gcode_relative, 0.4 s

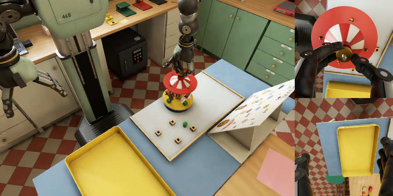R 425 -298 397, 0 0 -100, 0 100 0, 126, tips 0 -75 145, 23 74 147, 0 74 147, -23 74 147. L 491 272 231, -1 0 -100, 100 9 -1, 23, tips 0 21 145, 23 -11 146, 0 -19 147, -23 -84 143. Base. Camera 913 -256 811, -52 40 -76, 62 78 -2

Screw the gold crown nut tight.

T2 G91 G1 X-3.6 Y2.0 Z-0.1 A-0.1 B-0.4 C-46.5 S8.1
